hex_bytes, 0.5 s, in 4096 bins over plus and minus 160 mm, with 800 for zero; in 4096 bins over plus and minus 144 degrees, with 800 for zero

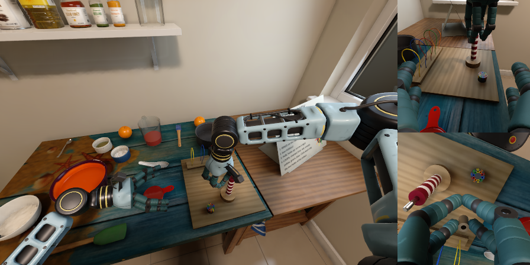R 64 467 291, -1 100 0, -83 -1 -55, 0, tips 19 -8 131, 19 4 131, -19 13 132, -19 -14 131. L -128 452 258, 90 26 35, 36 0 -93, 112, tips 19 66 131, 19 -66 131, -19 -66 131, -19 66 131. Base. Camera 1388, 0 65 76, 100 0 0

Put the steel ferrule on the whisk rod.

95D5A55E7800800800FFF8007E87FA80080E7F580080080080080080080580580A800800800000800800800800800800800800800800800800800800800
